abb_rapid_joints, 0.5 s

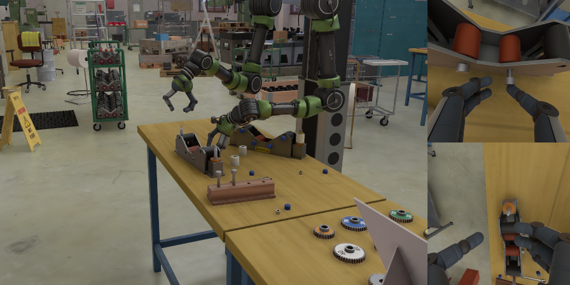R joints -25 12 108 -15 -71 -161, 577 -20 180, 17 5 -98, -98 -8 -18, 45, tips 0 -31 129, 12 31 131, -12 30 131. L joints -6 -16 108 50 -59 78, 479 98 41, 53 -11 -84, 9 -98 18, 24, tips 0 22 146, 12 -19 146, -12 -19 147. Torso joints 749. Base. Camera 1073 1641 595, -35 -89 -30, -93 37 0
T_ROB_R: MoveAbsJ [-25.3,11.7,107.8,-14.8,-71.2,-160.6], vmax, fine, tool0;
T_ROB_R: g_MoveTo 44.8;
T_ROB_R: Set_thumb [0.0,-31.4,129.5];
T_ROB_R: Set_index [11.5,30.7,130.8];
T_ROB_R: Set_middle [-11.5,30.3,130.8];
T_ROB_L: MoveAbsJ [-6.2,-16.0,108.1,50.1,-58.8,78.3], vmax, fine, tool0;
T_ROB_L: g_MoveTo 23.6;
T_ROB_L: Set_thumb [0.0,21.7,145.5];
T_ROB_L: Set_index [11.5,-19.1,146.4];
T_ROB_L: Set_middle [-11.5,-18.8,146.6];
Set_torso [749.4];
Set_base [0.0,0.0,0.0];

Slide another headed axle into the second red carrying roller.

T_ROB_R: MoveAbsJ [-25.4,11.6,108.0,-14.9,-71.3,-160.6], vmax, fine, tool0;
T_ROB_R: g_MoveTo 45.1;
T_ROB_R: Set_thumb [0.0,-31.1,129.4];
T_ROB_R: Set_index [11.5,30.1,130.7];
T_ROB_R: Set_middle [-11.5,30.2,130.7];
T_ROB_L: MoveAbsJ [-6.9,-17.7,110.3,49.3,-57.7,79.4], vmax, fine, tool0;
T_ROB_L: g_MoveTo 20.4;
T_ROB_L: Set_thumb [0.0,17.5,145.4];
T_ROB_L: Set_index [11.5,-18.8,146.3];
T_ROB_L: Set_middle [-11.5,-18.7,146.6];
Set_base [0.8,0.1,0.0];
